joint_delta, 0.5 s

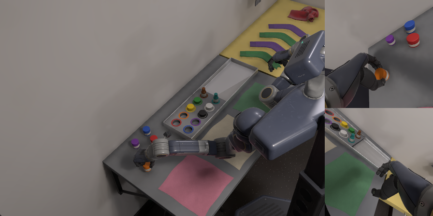R joints -21 57 65 107 -19 -115 -74, 475 -293 980, 0 0 -100, 92 40 0, 46, tips 15 16 124, 24 77 125, 7 77 125, -10 40 66, -22 39 59. L joints 5 33 61 95 -7 -80 -38, 415 523 853, 0 0 -100, -84 -54 0, 31, tips 15 -23 124, 24 -69 125, 6 -69 126, -10 -41 57, -22 -41 52. Torso joints 582. Base. Camera -513 774 2207, 64 -26 -72, -47 -87 -11

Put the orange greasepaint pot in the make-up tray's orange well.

R501501499500499499500501t500499500i500500500r500500500l500500499 L512561472536451418494485t501487497i499507499m500507498r500498499l500499499 B500500500
